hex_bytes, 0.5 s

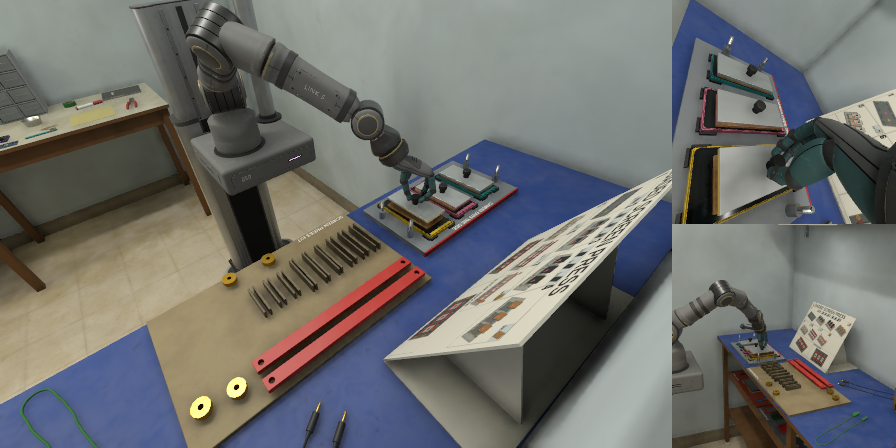R 147 439 600, 0 100 0, 98 0 -18, 12, tips 12 27 105, 21 50 106, 5 52 105. Base. Camera 1288, -6 64 76, 100 9 0

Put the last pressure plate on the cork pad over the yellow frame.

7F280489C8047FF82CFF8800800800800800800800800800800800800
